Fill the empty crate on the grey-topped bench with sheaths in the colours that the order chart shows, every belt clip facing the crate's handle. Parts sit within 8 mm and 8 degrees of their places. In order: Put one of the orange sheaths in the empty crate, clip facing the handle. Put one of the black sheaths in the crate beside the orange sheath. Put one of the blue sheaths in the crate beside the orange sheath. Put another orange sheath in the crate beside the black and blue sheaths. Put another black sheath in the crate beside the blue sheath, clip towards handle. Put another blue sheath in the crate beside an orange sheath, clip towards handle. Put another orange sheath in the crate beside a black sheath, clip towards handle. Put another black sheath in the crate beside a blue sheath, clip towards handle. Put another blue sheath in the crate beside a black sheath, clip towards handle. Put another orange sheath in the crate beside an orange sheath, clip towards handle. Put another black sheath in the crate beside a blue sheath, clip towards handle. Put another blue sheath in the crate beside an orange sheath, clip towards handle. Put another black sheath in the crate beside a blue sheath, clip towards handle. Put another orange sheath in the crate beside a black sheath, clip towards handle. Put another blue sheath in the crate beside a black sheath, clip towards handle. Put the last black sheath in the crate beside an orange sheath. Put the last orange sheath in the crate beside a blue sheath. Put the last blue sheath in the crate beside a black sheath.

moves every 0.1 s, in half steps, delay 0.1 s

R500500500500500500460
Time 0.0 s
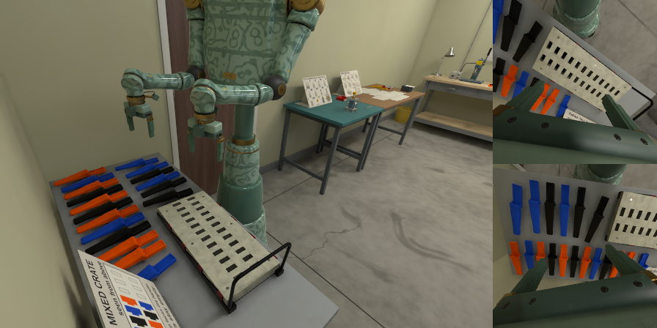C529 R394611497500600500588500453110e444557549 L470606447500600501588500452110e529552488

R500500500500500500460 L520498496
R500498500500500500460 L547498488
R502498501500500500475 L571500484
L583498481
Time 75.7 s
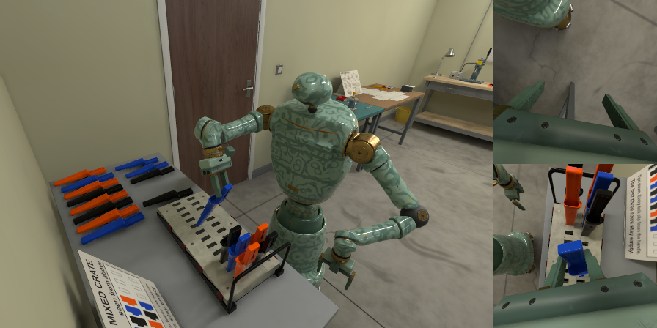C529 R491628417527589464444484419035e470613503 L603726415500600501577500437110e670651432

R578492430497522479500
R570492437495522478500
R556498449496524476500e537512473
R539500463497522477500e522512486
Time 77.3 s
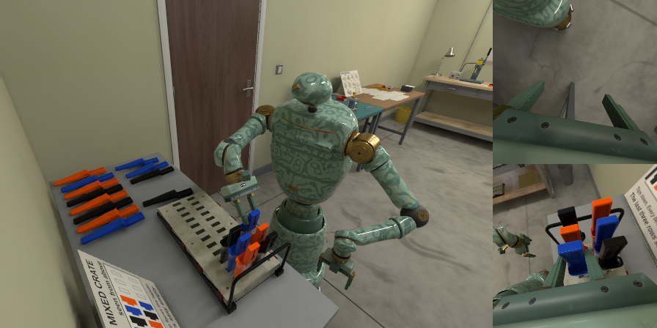C529 R513637396539579453423500436035e487621488 L603726415500600501577500436110e670651432

R498528505
R498520504
R499510502
hold
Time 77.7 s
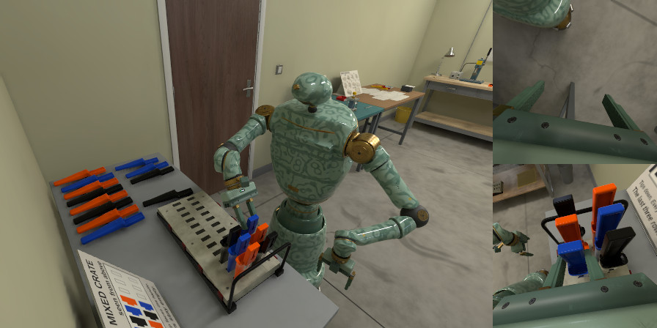C529 R513642397539579453423500436035e486625490 L603726415500600501577500437110e670651432

hold
R499504502503500499517
hold
R501502503500500500500
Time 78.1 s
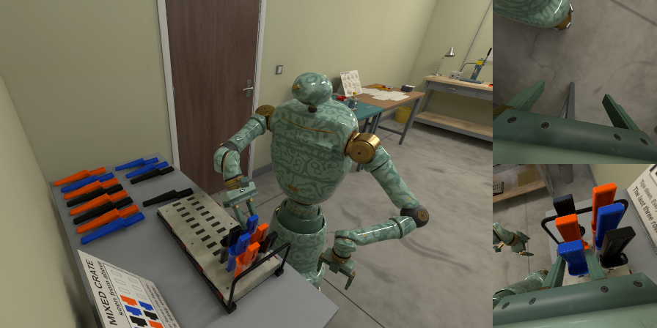C529 R513642397540579453423501436051e486625490 L603726415500600501577500437110e670651432

hold
R496496505
R477486522502496505500
R454478543503490512500e465482524
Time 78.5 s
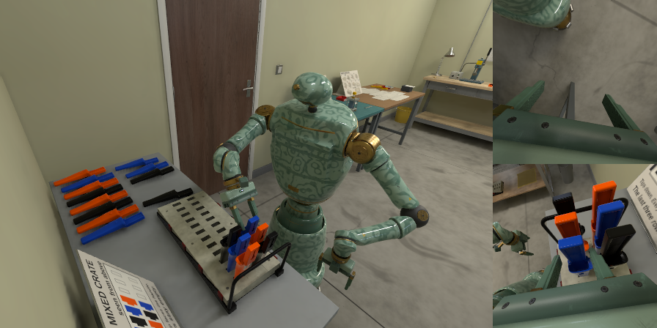C529 R512642398539579453423500436052e486625491 L603726415500600501577500437110e670651432

R434484558504484520500e455478532
R422492566505478527500e449472540
R416502569509476528500e449468545
R416506569509476528500e452468546
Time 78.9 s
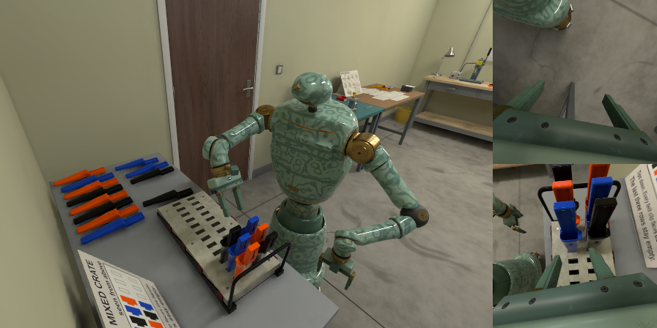C529 R496639411531587461433490426052e476621498 L603726415500600501577500436110e670651432

R414510568508476530500e456472548
R412512568508476530500e458474549
R414514568509476528500e462476551
R413514566509476528500e467478553
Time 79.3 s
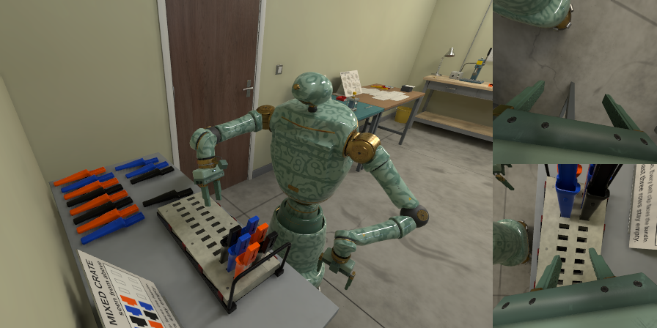C529 R477642426517594470451482415052e466615509 L603726415500600501577500437110e670651433

R413514566508476530500
R415516567508476530500
R414518564509476528500
R414518564509476528500
